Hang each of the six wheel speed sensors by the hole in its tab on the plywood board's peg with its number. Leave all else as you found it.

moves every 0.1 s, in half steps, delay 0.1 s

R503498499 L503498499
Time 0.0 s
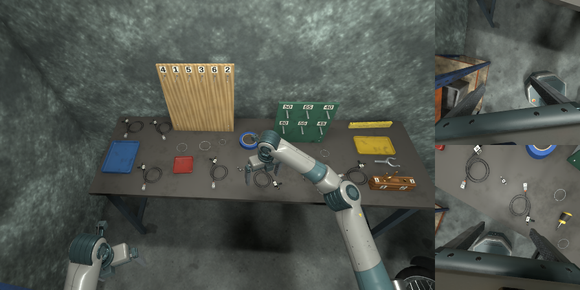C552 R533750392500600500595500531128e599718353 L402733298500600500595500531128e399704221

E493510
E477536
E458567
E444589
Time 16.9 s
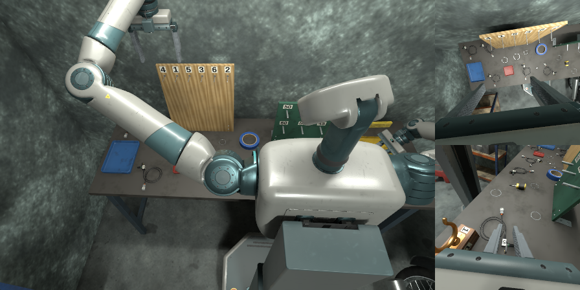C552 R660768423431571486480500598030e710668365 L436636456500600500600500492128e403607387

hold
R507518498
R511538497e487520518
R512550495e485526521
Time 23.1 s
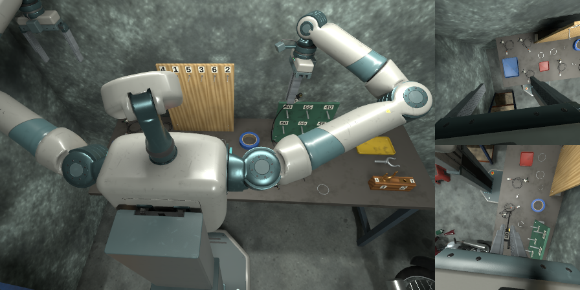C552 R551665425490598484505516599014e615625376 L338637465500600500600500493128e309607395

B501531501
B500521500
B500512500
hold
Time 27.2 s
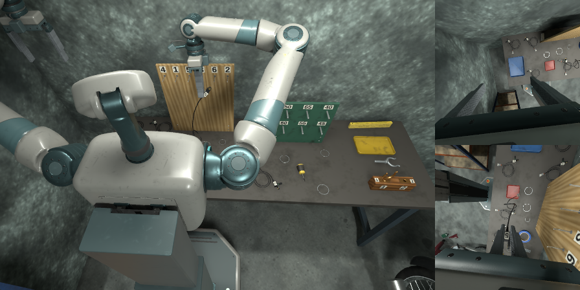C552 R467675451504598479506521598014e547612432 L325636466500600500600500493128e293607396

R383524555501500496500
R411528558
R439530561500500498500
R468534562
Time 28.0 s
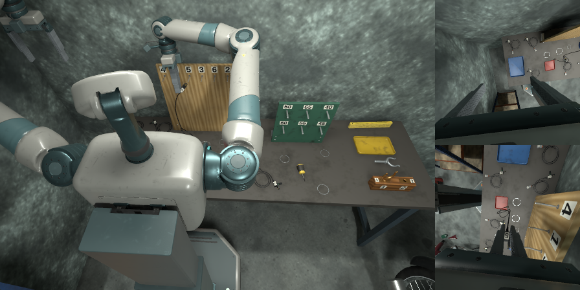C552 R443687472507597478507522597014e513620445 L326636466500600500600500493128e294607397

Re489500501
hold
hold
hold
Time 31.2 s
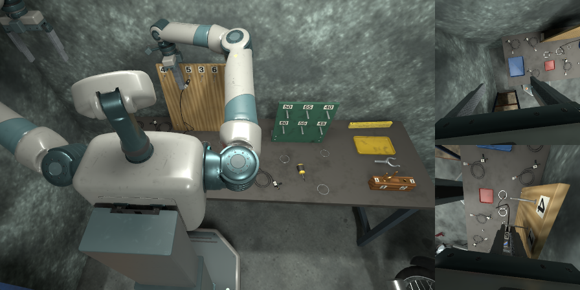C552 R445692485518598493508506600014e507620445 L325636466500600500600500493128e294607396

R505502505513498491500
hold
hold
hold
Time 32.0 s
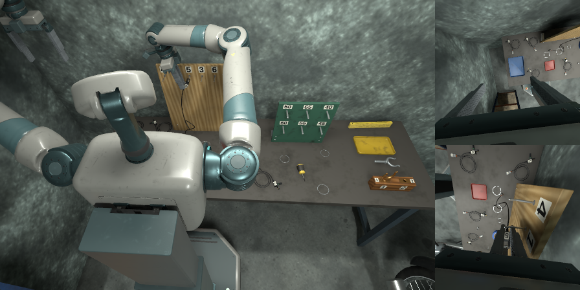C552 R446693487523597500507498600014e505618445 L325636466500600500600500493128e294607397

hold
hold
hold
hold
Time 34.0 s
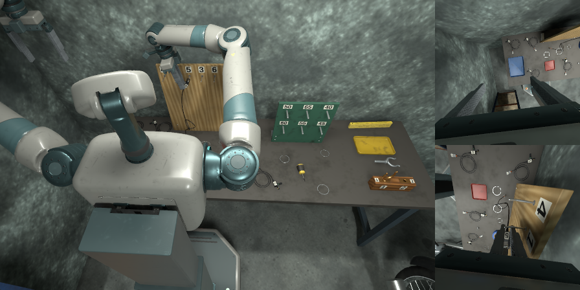C552 R446693487523597500507498600014e505618445 L325636466500600500600500493128e294607396

hold
hold
hold
hold
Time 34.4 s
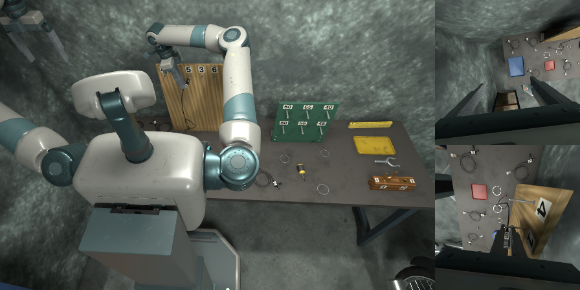C552 R445693487523597500507498600014e505618445 L325636466500600500600500493128e294607396

hold
hold
hold
R503498497500500500510 L512518503498512500460e504498507
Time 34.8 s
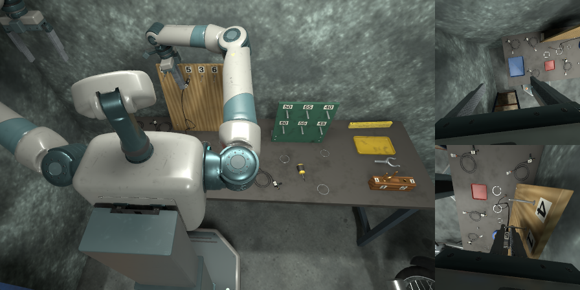C552 R445693487523597500507498600014e505618445 L325636466500600500600500493128e294607396

R503494497500500500508 L524540510496528501460e509494513
R498478493 L538570520493548502460e517490523
R493460486 L550592529491562504468e522500536
R490458458e501468490 L557608535491572504500e528512553
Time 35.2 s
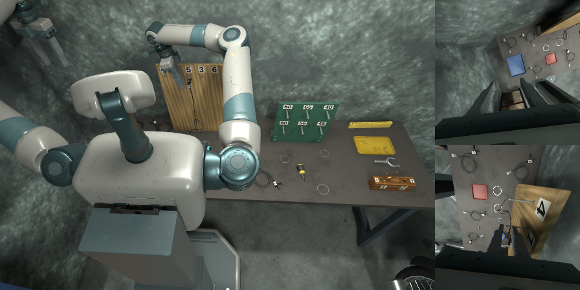C552 R445691486523597500507498600022e505618445 L330645469499600497596500473057e295606398

R494470426500502500508e517468490 L560618538490578506500e533522564
R509484401500508502500e540472489 L562622541492582506500e536528569
R531494392499516504500e561480489 L562624541492584508500e543532575
R569508400500532506500e593490484 L563624543494584509500e547534576
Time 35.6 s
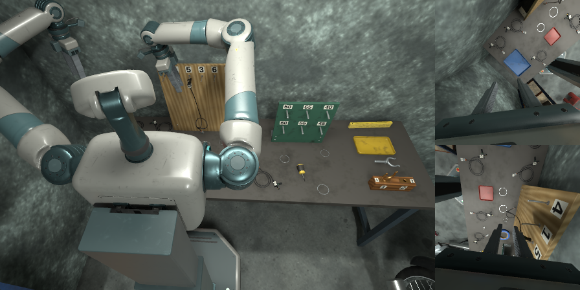C552 R445686474522597500509498600030e508612443 L340667476492599492572500431056e300609408

R602522415500546506500e621500477 L565624543496582509500e551538575
R626530427500556508500e640510470 L565624545498582510500e552540571
R633532431500558508500e647514459 L562624547497582512500e555544570
R633532431500560508500e648518447 L562624549499584512500e556548570
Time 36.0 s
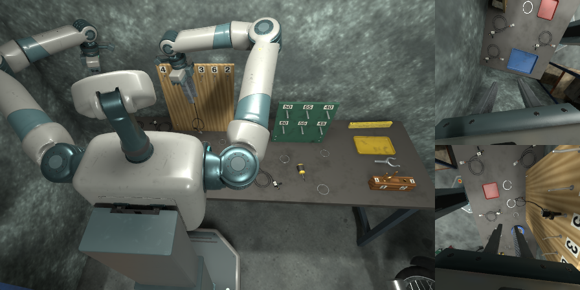C552 R463690459517598496536497593030e528610439 L351690485482598494528499404056e308615421

R633532433502560509500e646520436 L562622549501584511500e558550564
R633532433502560507500e645524424 L562622549503584511500e555554559
R632530435502560507500e644528413 L563622551505584512500e556556556
R632532435504560507500e639532401 L565624552508584510500e555562551
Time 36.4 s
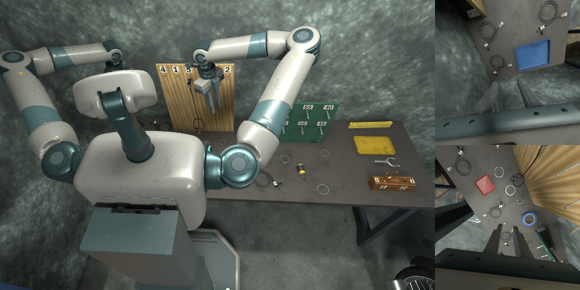C552 R489696446509599493571498570030e562613423 L363716495473596507469498405056e321626435

R634532435505560505500 L567624554510584509500e551564544
R632532437505558503500 L565624552510582509500e550570540
R632532437505558503500 L564624549513580507500e547574535
R632530437505558503500 L557628545513576507500e539578526
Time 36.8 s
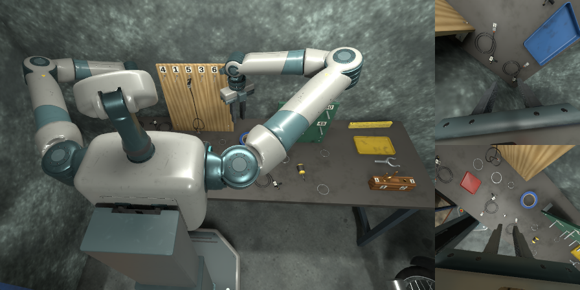C552 R514703435503600494592500539030e587620401 L375739505476594524426498433056e330637443

R629530438508558502500 L546632537515572506500
R620530442506554500500 L534628527516562504500
R608526449506548500500 L522616518514550502500e503594497
R583518459504538499500 L512590511512534501500e501582494
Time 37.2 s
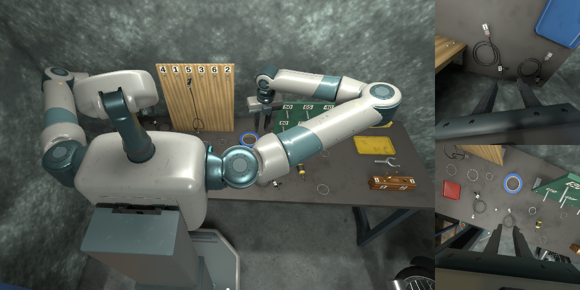C552 R534708426500600498600501509030e600629380 L382760510484591538407499464056e334648445

R559512472502526499500 L502566507508522500500e496562491
R531506485500514498500 L499534506506512500500e501534496
R512502493500506498500
hold
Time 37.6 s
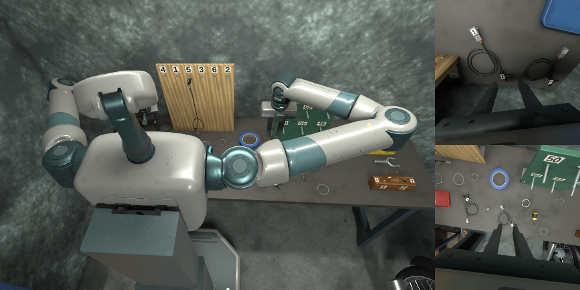C552 R544710422499600500600501493030e606636363 L383771512489589543403499477056e333660444

hold
hold
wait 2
R494496499 L499496498
L497496497
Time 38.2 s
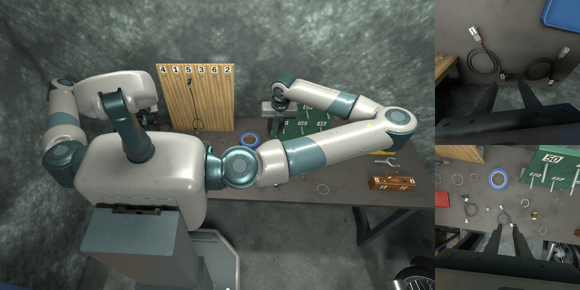C552 R545710422500600500600500493030e606636363 L383771512489589544403500477056e333660444

R494498499
hold
L499498498
hold
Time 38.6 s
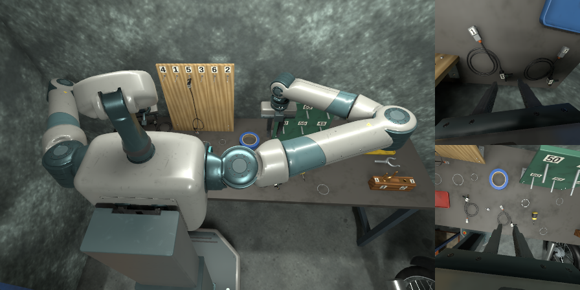C552 R544710422500600500600500493030e606636364 L383771512489589544403500477056e333660444

hold
L498512501
L497530505
L496542507
L496542507
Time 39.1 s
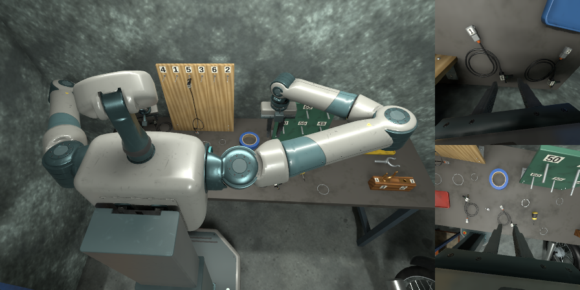C552 R544710422500600500600500493030e606636364 L382775512489589544403500477056e334662444

L497536505
L498532501
L498520501
L499510498
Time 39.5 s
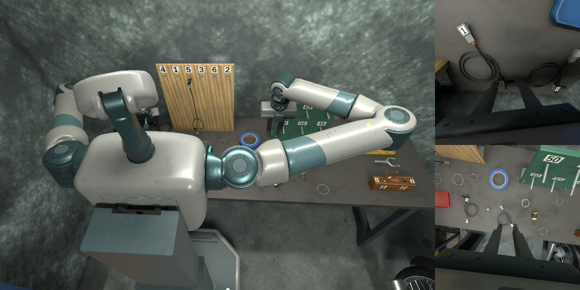C552 R544710422500600500600500493030e606636364 L382781514489589544403500477056e336667444

hold
L499498498500500500460
L498498500500500500460
L498498500500500500460
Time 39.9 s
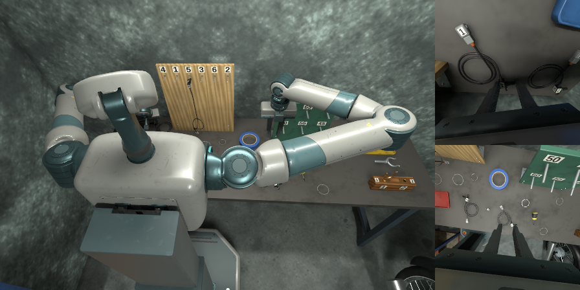C552 R544710422500600500600500493030e606636364 L382782514489589544403500477042e337668444

L499498498500500500490
L499498498500500500490
L499498498500500498490
hold
hold
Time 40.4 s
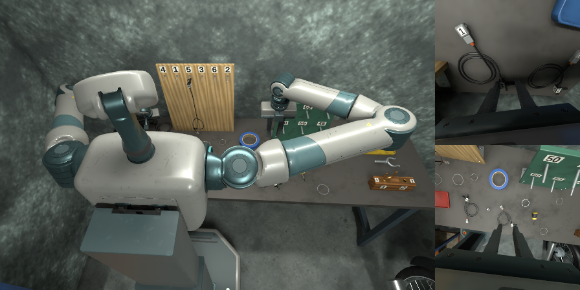C552 R544710422500600500600500493030e606636364 L382782514489589544403500477042e337668444

hold
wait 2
L502486484502496500500
L504474468502492500500
L502472453500478500500
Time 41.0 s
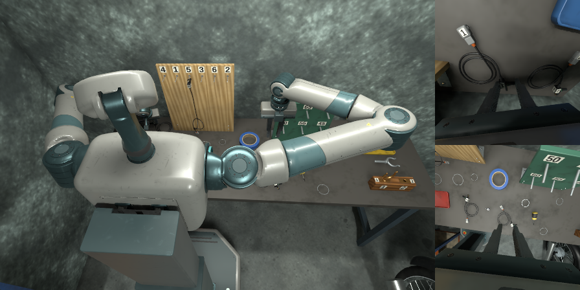C552 R544710422500600500600500493030e606636364 L382781512489589544403500476042e336668444

L498480444500460500500
L496492433498438500500e523512508
L494498426500424502500
L493498422500416502500
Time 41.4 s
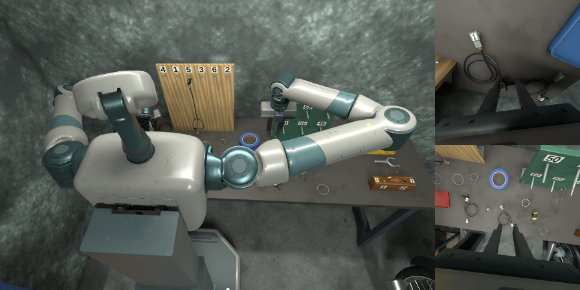C552 R544710422500600500600500493030e606636364 L382778502478589539413501450042e335667444

L494498418500414502500
L494498420500416502500
L495500424500424500500
L495504439498438500500e522520503
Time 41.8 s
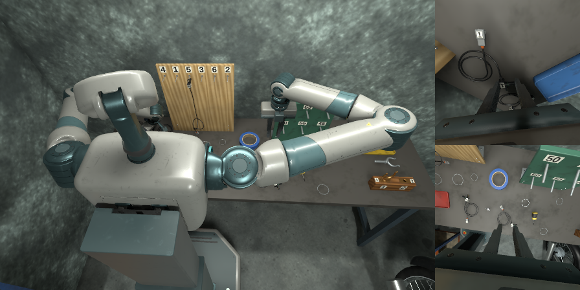C552 R544710422500600500600500493030e606636364 L382778488461589523450500413042e341673445

L497510456498454500500e518516503
L498518475498474500500e515520500
L500522485500488500510e511524497
L498516493e509516498
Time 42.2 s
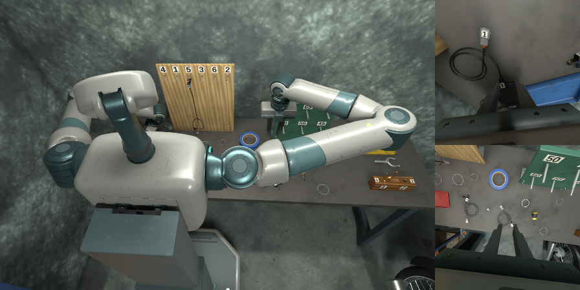C552 R544710422500600500600500493030e606636364 L382781481456589511475500403043e343676445

hold
L499502498500500500500
L498496500
L500478498
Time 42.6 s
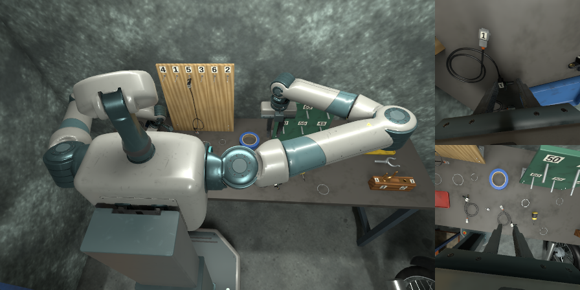C552 R544710422500600500600500493030e606636364 L382782480456589511476500403052e344678444

L502460499499500496500
L506458500495500480500
L508466500489500462500
L508476502484500442500
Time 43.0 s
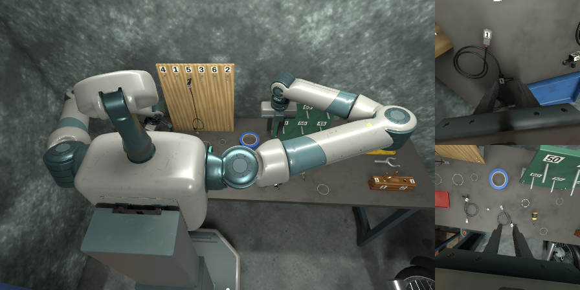C552 R544710422500600500600500493030e606636364 L383776480462592509476500403052e341675444

L510484502481500427478
L509488504480500418500
L509488504480500416500
L507488506480500416500
